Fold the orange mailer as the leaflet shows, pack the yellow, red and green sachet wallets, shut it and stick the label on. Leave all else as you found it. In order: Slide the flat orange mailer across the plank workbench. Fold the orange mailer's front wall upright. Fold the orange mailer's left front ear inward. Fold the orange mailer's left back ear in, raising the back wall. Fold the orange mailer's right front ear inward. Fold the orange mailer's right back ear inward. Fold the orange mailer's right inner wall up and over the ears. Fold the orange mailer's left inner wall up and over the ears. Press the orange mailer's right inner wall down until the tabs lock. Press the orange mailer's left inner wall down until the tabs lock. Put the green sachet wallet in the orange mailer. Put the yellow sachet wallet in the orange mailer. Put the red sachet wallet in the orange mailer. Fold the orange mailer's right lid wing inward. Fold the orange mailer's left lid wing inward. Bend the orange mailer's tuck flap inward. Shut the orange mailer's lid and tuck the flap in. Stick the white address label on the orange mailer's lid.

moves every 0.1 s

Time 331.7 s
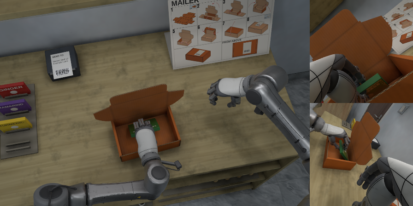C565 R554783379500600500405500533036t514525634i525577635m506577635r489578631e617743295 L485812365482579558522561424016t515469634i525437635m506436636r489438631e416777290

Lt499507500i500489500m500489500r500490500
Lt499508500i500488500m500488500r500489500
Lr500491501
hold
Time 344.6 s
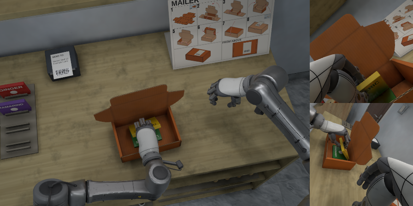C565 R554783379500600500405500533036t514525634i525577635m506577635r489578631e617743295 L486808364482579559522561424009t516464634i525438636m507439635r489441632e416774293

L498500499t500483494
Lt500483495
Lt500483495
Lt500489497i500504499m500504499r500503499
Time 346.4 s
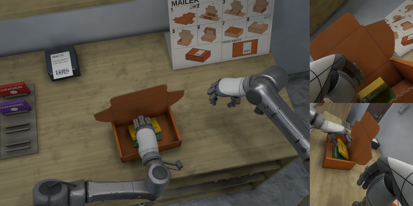C565 R554783379500600500405500533036t514525634i525577635m506577635r489578631e617743295 L486808364482579558522561424038t514477634i525423636m507424635r489423631e415774292

L501503500492500498500
L502505499486500495500
L502507496483500494500
L501507493483500495500e500500501
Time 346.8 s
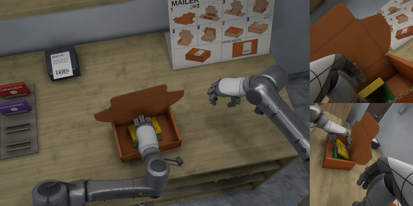C565 R554783379500600500405500533036t514525634i525577635m506577635r489578631e617743295 L487811363487589544525546415038t514477634i525423636m507424635r489423631e415775292

L502507491483500495500e501499501
L502504490484500495500e502500501
L502498490486500496500e502499501
L501489492489500497500t500499500e502496503
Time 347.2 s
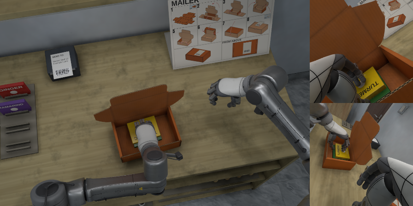C565 R554783379500600500405500533036t514525634i525577635m506577635r489578631e617743295 L488814359493597522527523407037t514477634i525423636m507424635r489423631e415775292

L501476495494500498500t500498500e502492507
L500465497e502488510
L500455499502500501500e503485513
L500455499503500501500e504484512
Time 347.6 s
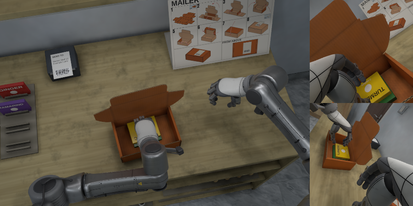C565 R554783379500600500405500533036t514525634i525577635m506577635r489578631e617743295 L489800357494598518527519406036t514475634i525423636m507424635r489423631e415770295

L500472498502500501500
hold
hold
hold
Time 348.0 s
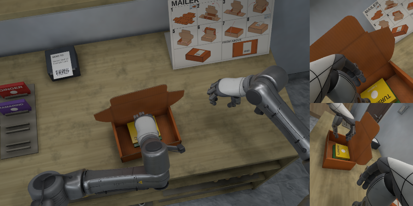C565 R554783379500600500405500533036t514525634i525577635m506577635r489578631e617743295 L489794357494598519527520406036t514475634i525423636m507424635r489423631e416768297

hold
L481490488504500501500
L463482477509500502500
L453478471511500503500e456500490
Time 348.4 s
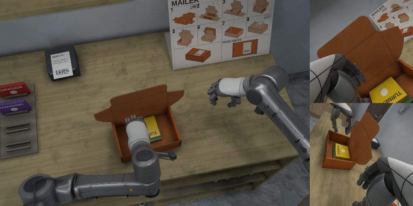C565 R554783379499600500405500533036t514525634i525577635m506577635r489578631e617743295 L479789352492596528527529408036t514475634i525423636m507424635r489423631e408769295

L452479472510499503500e456497490
L452481475507499503500e456495487
L450484479e455495483
L447489485497500500500e452493479
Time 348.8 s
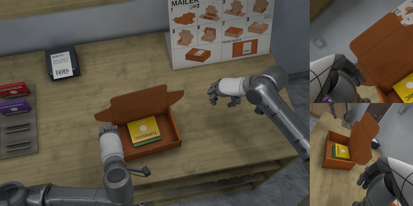C565 R554783379500600500405500533036t514525634i525577635m506577635r489578631e617743295 L459781343489593535526537411036t514475634i525423636m507424635r489423631e389767289

L444493491491500498500e450491476
L442496496488500497500e450487474
L442497498486499496500e452483473
L442498500486499496500e455481471
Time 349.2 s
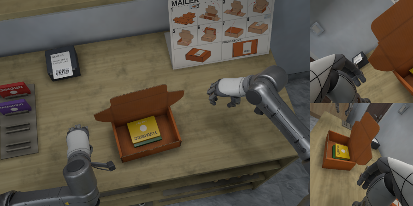C565 R554783379500600500405500533036t514525634i525577635m506577635r489578631e617743295 L435781341494598518528519406036t514475634i525423636m507424635r489423631e368762278

L443497503487500497500e458478471
L445498511490501497500e464476475
L447498520492501498500
L451499528495501499500
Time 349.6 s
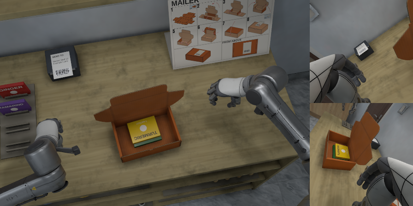C565 R554783378500600500405500533036t514525634i525577635m506577635r489578631e617743295 L413780347498600503527503404036t514475634i525423636m507424635r489423631e353753267

L456498534498501499500
L459498538
L460498539500501500500
L460499540e500487508
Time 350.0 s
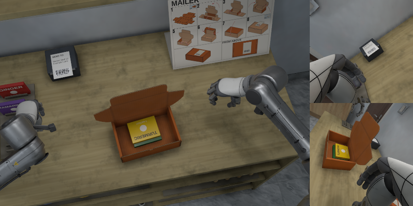C565 R554783379500600500405500533036t514525634i525577635m506577635r489578631e617743295 L395780363499600500525500403036t514475634i525423636m507424635r489423631e349747266

L460499540501502500500
L461499540
L461499540501502501500
L461499540501502501500
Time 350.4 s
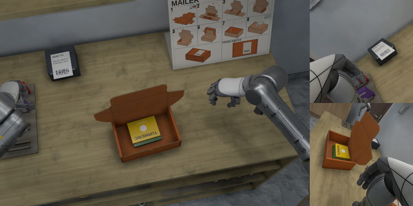C565 R554783379500600500405500533036t514525634i525577635m506577635r489578631e617743295 L379780380500600500522500402036t514475634i525423636m507424635r489423631e351742271

L461499540
L462499540501501500500
L462500540501502501500
L464504538501502501500
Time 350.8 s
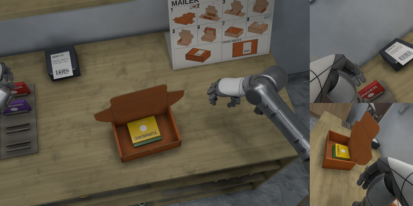C565 R554783379500600500405500533036t514525634i525577635m506577635r489578631e617743295 L362780397501600499519499402036t514475634i525423636m507424635r489423631e357737282

L467511534
L479523521
L491532508501500502500
L498525500
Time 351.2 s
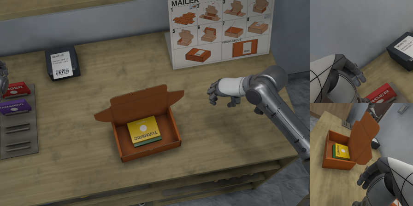C565 R554783379500600500405500533036t514525634i525577635m506577635r489578631e617743295 L355790405501600499519499402036t514475634i525423636m507424635r489423631e367737291

L500510499
hold
hold
hold
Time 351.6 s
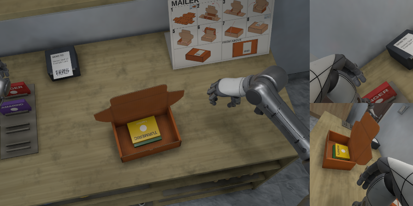C565 R554783379500600500405500533036t514525634i525577635m506577635r489578631e617743295 L355791405500600500519500402036t514475634i525423636m507424635r489423631e368738292

hold
L501512498
L501524498500499500500
L501529498
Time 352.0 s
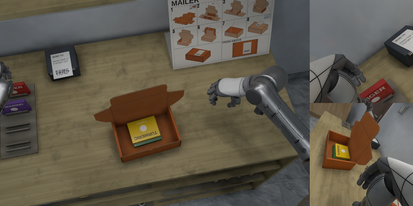C565 R554783378500600500405500533036t514525634i525577635m506577635r489578631e617743295 L355796405500600500519500402036t514475634i525423636m507424635r489423631e370741292

L500525498500499500500e512507506
L500522497
L500518497
L500512497
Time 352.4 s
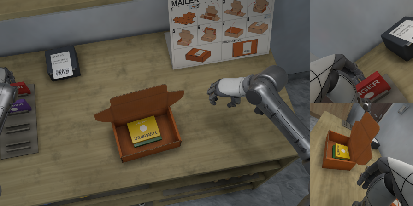C565 R554783379500600500405500533036t514525634i525577635m506577635r489578631e617743295 L355807405500600499520499402036t514475634i525423636m507424635r489423631e373744293

hold
hold
hold
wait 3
L500498497
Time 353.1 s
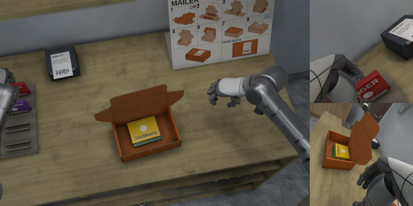C565 R554783379500600500405500533036t514525634i525577635m506577635r489578631e617743295 L355807405500600499520500402036t514475634i525423636m507424635r489423631e374744293

hold
hold
L501499498
Lt500497500i500503500m500502500r500502500
Lt501494500i500506500m500505500r500505500
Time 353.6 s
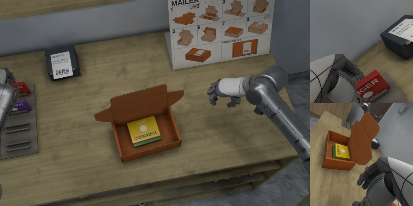C565 R554783379500600500405500533036t514525634i525577635m506577635r489578631e617743295 L355807405500600499520500402033t515474634i525425636m507425635r489424631e373744293

Li500506500r500505500
Lt501495500i500507500m500505500r500505500
Lt501496500i500507500m500505500r500505500
Lt501496500i500507500m500505500r500505500
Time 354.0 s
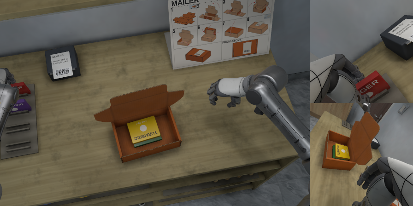C565 R554783379500600500405500533036t514525634i525577635m506577635r489578631e617743295 L355807405500600499520500402020t516468634i525432636m507430635r489430631e373744293

Lt501496500i500507500m500505500r500505500
Lt501495500i500507499m500505500r500505500
Lt501495500i500503499m500505500r500505500
Lt500500499i500501499m500505500r500505500
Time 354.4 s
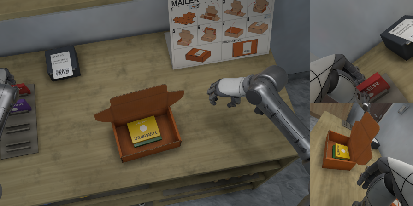C565 R554783379500600500405500533036t514525634i525577635m506577635r489578631e617743295 L355807405500600500520500402012t516465635i525438636m507437635r489436632e373744293

Lt500497499i499503499m500501500r500506500
Lt501490497i499506498m500501499
Lt502482495i498509497m500502498r500502499
Lt502478493i498510497m499504498r500504498
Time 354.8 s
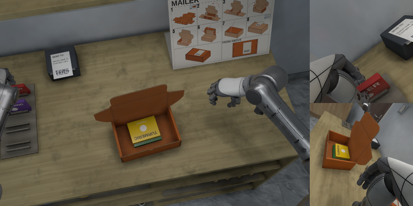C565 R554783379500600500405500533036t514525634i525577635m506577635r489578631e617743295 L355807405499600499520500402010t516464635i525439635m507438635r489439632e373744293

Lt502480493
Lt502481493r500504498
Lt502481494i499511496m500504498
Lt502481494
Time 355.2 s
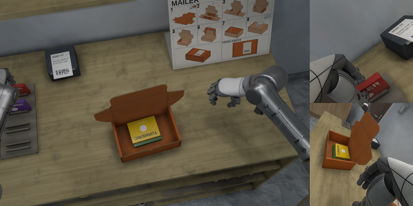C565 R554783379500600500405500533036t514525634i525577635m506577635r489578631e617743295 L355807405500600500520500402009t516464634i525439636m506438635r488439632e373744293

Lt502481494
L500496498t502481494r500503499
L500485498t501481494
L500472498t501481494
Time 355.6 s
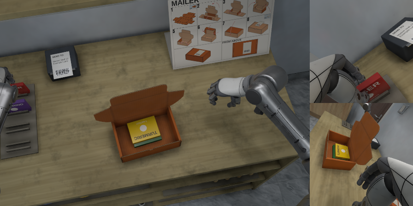C565 R554783379500600500405500533036t514525634i525577635m506577635r489578631e617743295 L355804405500600500520500402009t516464634i526439636m506438635r488439632e372744293

L500458497t501481494
L501450497t501481494
L505448493t501481494
L511452487t501481494
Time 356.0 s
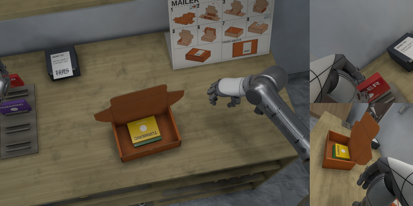C565 R554783379500600500405500533036t514525634i525577635m506577635r489578631e617743295 L356787404499600500520500402009t516464635i526439636m506438635r488439632e366737290

L522469476500499500500t501481494e478494481
L532488465t501481494r500504498e476504474
L537499458500499499500t501481494e478511472
L538501457500498499500t501481494m500503499e483512475
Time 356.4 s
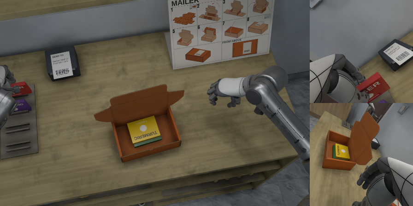C565 R554783378500600500405500533036t514525634i525577635m506577635r489578631e617743295 L370778389499600501522502403009t516464635i526439636m506438635r488439631e355737279

L539501458t501481494r500503499
L539502459499499499500t501481494
L539502459499499499500t501481494
L538501458500499500500t501481494
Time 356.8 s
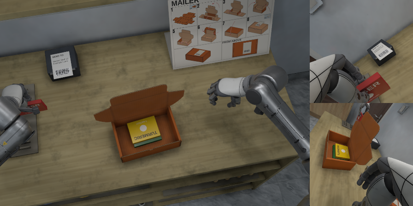C565 R554783379500600500405500533036t514525634i525577635m506577635r489578631e617743295 L386779373498600502524503403009t516464635i526439636m506438635r488438632e350742270

L538500458500499500500t501481494
L539501458499499499500t501481494e499509493
L539502459499499499500t501481494e502509497
L539502459499498500500t501481494e504512499
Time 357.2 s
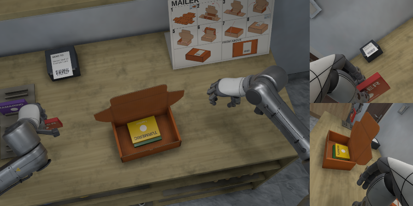C565 R554783379500600500405500533036t514525634i525577635m506577635r489578631e617743295 L402779356498600503526504404009t516464635i526439636m506438635r488438632e349747265

L541502460500498500500t501481494e509514504
L543500464502499500500t501481494
L548500470504500501500t501481494
L552500477506500502500t501481494
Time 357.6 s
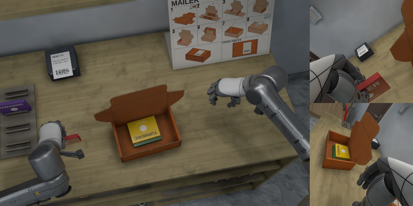C565 R554783378500600500405500533036t514525634i525577635m506577635r489578631e617743295 L421779342497600509528509404009t516464635i526439636m506438635r488438632e354754268

L555499487509500503500t500481494
L557498494512500504500t500481494e543519533
L557498498513500504500t500481494e546515534
L556499500513500504500t500481494e548513532
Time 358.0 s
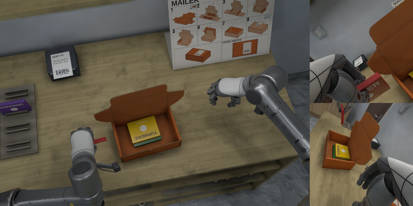C565 R554783379500600500405500533036t514525634i525577635m506577635r489578631e617743295 L444779341491596526527527408009t516464635i526439636m507438635r488438632e371762281

L553502505512500503500t500481494e548511527
L549506510511500503500t500481494e545507523
L547509513509501503500t500482494e543505520
L547509514509501502500t500482494e544504518
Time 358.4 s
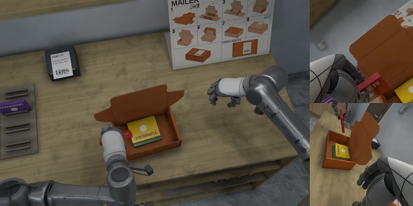C565 R554783379500600500405500533036t514525634i525577635m506577635r489578631e617743295 L465781346487591540525542413009t516464635i526439636m506438635r488438632e391765291

L547508515510501502500t500482494e544503516
L546509515510500502500t500481494e544502513
L542513515509500502500t500481494r501504498e540502509
L535518516509501502500t500482494e534502505
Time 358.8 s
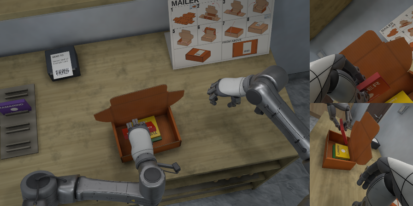C565 R554783379500600500405500533036t514525634i525577635m506577635r489578631e617743295 L484786354483584552524555420009t516464635i526439636m507438635r489439631e409766297

L520525518507501501500t500482494e520504501
L505530518505501500500t500482494r500503499e507506498
L496530516503501500500t500482494e500507496
L493527513503500500500t500482494e499506495
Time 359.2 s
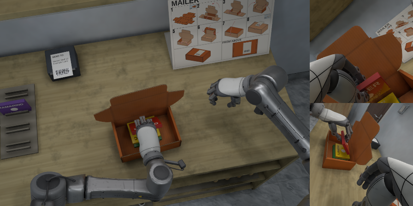C565 R554783379500600500405500533036t514525634i525577635m506577635r489578631e617743295 L487798362482579558522561424009t516464635i526439636m507438635r489438632e415769297

L495523508t500482494
L497518504t500482494r500504498
L498510501t500482494
Lt500482494
